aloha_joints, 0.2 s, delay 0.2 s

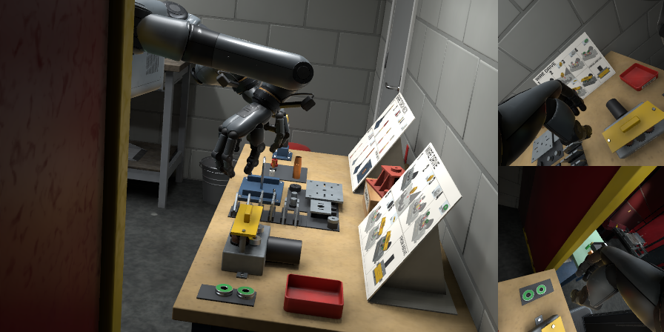R joints 87 66 -90 82 -89 114 -21, 518 -303 1115, -1 0 -100, -63 -77 0, 27, tips 17 26 123, 26 69 124, 6 69 124, -13 40 66. L joints 64 20 -66 110 31 -109 96, 503 -88 1114, 0 0 -100, -98 -18 0, 29, tips 17 -23 123, 25 -68 125, 6 -69 124, -13 -41 66. Torso joints 773. Base. Camera 928 -1528 1534, -29 91 -30, 94 33 10
[1.119, 0.357, -1.146, 1.928, 0.546, -1.902, 1.678, 0.31, 0.017, -0.023, 0.123, 0.025, -0.068, 0.125, 0.006, -0.069, 0.124, -0.013, -0.041, 0.066, 1.519, 1.153, -1.568, 1.425, -1.561, 1.983, -0.369, 0.28, 0.017, 0.026, 0.123, 0.026, 0.069, 0.124, 0.006, 0.069, 0.124, -0.013, 0.040, 0.066, 0.773, 0.000, 0.000, 0.000]

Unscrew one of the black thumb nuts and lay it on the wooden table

[1.152, 0.206, -1.241, 1.782, 0.520, -1.880, 1.789, 0.31, 0.017, -0.024, 0.123, 0.025, -0.070, 0.124, 0.006, -0.070, 0.124, -0.013, -0.041, 0.067, 1.513, 1.072, -1.793, 1.170, -1.134, 1.856, 0.109, 0.36, 0.017, 0.021, 0.124, 0.025, 0.072, 0.125, 0.006, 0.072, 0.124, -0.013, 0.040, 0.066, 0.774, 0.000, 0.000, 0.000]
